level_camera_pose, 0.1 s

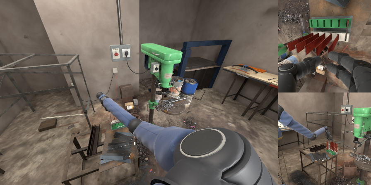R -313 820 942, 25 91 33, -91 33 -23, 13, tips 0 -19 177, 15 17 178, -15 17 178. Base. Head -45 32. Camera 1083, 0 53 85, 100 0 0
R422705486525591533409533477013t500500500i500500500m500500500 B500500500 E500500

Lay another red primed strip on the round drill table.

R422710486525591533409533477013i500500499 E501500
